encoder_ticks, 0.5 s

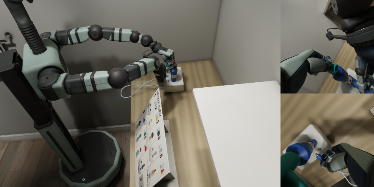R joints 94 25 69 58 47 -24 68, 657 -118 913, 40 82 -41, -15 -38 -91, 7, tips 13 28 104, 20 49 105, 5 47 105, -8 36 47. L joints 101 -18 14 31 -16 -16 -19, 707 -132 1000, 25 -26 -93, -65 67 -36, 0, tips 29 -55 86, 17 -35 53, 5 -33 54, -8 -32 50. Torso joints 744. Base. Camera 264 -1007 1755, 18 69 -70, 93 -36 -12
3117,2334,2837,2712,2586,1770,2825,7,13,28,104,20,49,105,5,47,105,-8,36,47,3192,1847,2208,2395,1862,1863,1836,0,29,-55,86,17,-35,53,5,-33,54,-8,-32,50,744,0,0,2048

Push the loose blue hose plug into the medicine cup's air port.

3111,2303,2819,2642,2580,1728,2807,0,15,45,98,19,41,102,5,39,101,-8,36,47,3125,1840,2207,2317,1869,1837,1821,0,29,-55,86,17,-35,53,4,-34,54,-8,-32,50,744,0,0,2048
